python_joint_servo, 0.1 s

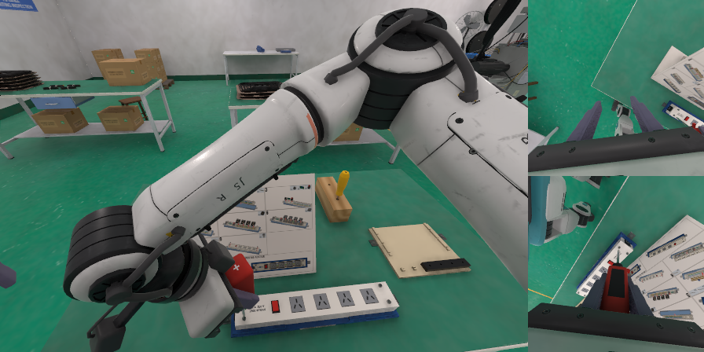R joints 114 -6 -106 108 -74 91 -6, 317 -22 1002, 16 -39 -91, 93 37 0, 42. L joints 100 74 -74 119 105 -111 -101, 350 340 1108, 0 0 -100, 51 -86 0, 67. Torso joints 408. Base. Camera 154 -21 1390, 77 -19 -61, -24 -97 0
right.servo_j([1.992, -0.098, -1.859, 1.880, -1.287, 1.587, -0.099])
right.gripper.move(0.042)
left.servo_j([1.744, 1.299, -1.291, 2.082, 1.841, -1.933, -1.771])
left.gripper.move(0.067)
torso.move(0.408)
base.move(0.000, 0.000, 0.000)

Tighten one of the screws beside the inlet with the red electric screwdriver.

right.servo_j([1.993, -0.096, -1.856, 1.879, -1.286, 1.589, -0.101])
right.gripper.move(0.032)
